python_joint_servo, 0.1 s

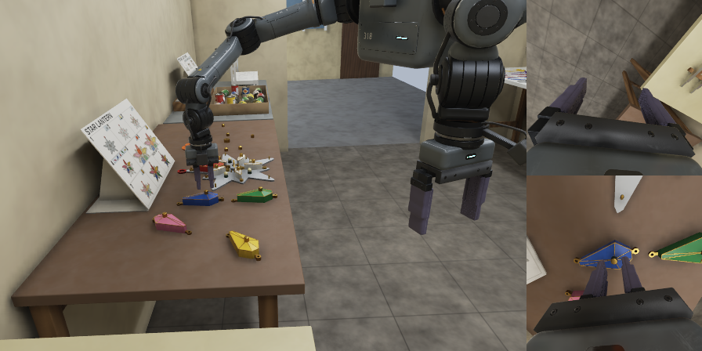R joints 75 31 -106 71 -64 -5 53, 533 -243 64, 0 0 -100, -98 22 0, 29. L joints -4 108 -17 129 -62 1 37, 300 450 244, 0 0 -100, 100 0 0, 94. Torso joints 665. Base. Camera 742 837 545, -32 -86 -39, -93 36 -4
right.servo_j([1.305, 0.547, -1.846, 1.242, -1.110, -0.086, 0.925])
right.gripper.move(0.029)
left.servo_j([-0.074, 1.889, -0.297, 2.245, -1.083, 0.024, 0.644])
left.gripper.move(0.094)
torso.move(0.665)
base.move(0.000, 0.000, 0.000)

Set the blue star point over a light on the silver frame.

right.servo_j([1.277, 0.527, -1.852, 1.199, -1.082, -0.087, 0.906])
